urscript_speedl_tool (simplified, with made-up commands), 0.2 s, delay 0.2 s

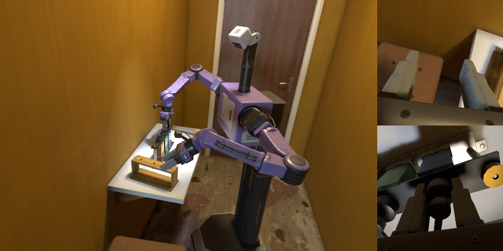R -109 732 1501, 0 100 0, 36 0 93, 31. L -69 600 896, -79 62 3, 4 0 100, 56. Base. Camera 879, 2 43 90, 100 -5 0

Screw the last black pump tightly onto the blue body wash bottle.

right: speedl(in_tool([0.001, 0.000, 0.002, -0.01, 0.00, 2.19]), a=5)
right: rq_move(255)
left: speedl(in_tool([0.000, 0.000, 0.000, 0.00, 0.00, 0.00]), a=5)
left: rq_move(104)
set_base([0.000, 0.000, 0.00])
